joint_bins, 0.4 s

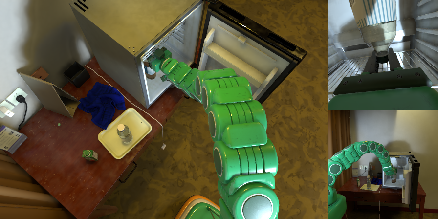R joints 46 20 1 24 -43 -22 16, 780 -493 240, 99 -14 -7, 14 99 0, 29. Camera 327 -45 1051, 24 -30 -92, -81 -59 -2

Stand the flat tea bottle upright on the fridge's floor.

128 129 128 128 129 128 127 1
